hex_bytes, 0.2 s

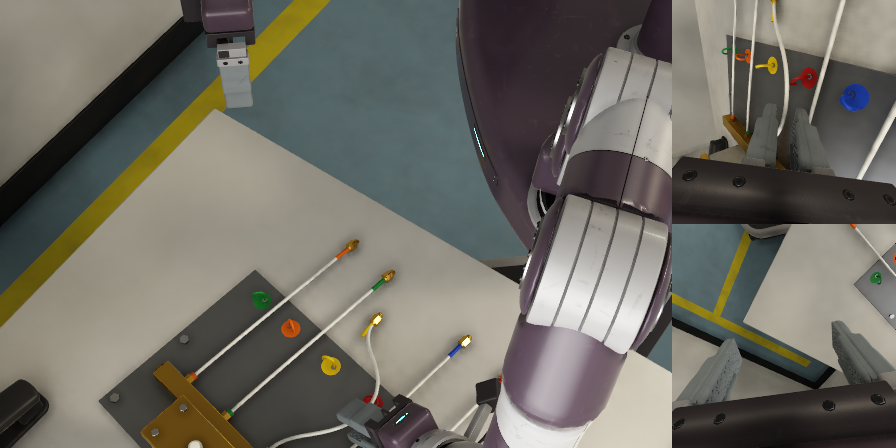R -111 798 705, 0 100 0, 10 0 -99, 94. L 22 966 354, -54 64 55, 41 77 -50, 18. Base. Camera 1008, 0 85 53, 100 0 0

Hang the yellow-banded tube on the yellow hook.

800800800800800800000800800800800800800FFB800800800
